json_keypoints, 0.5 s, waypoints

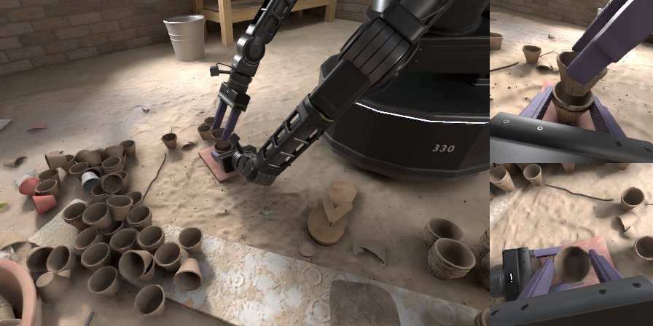R 603 206 125, 37 27 -89, 60 -80 0, 65. L 600 206 48, 56 -75 -34, -80 -60 0, 66. Camera 395 876 554, 15 -76 -63, -99 -16 -5
{"right": {"points": [559.1, 173.1, 231.8, 577.4, 240.1, 125.0, 628.5, 172.0, 125.0]}, "left": {"points": [532.2, 295.8, 88.8, 565.5, 179.7, 47.9, 634.5, 231.7, 47.7]}}

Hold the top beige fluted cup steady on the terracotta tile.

{"right": {"points": [559.5, 172.4, 215.6, 577.9, 238.4, 108.8, 628.0, 172.7, 108.8]}, "left": {"points": [532.2, 295.8, 88.8, 567.0, 180.7, 47.8, 633.1, 230.6, 47.8]}}
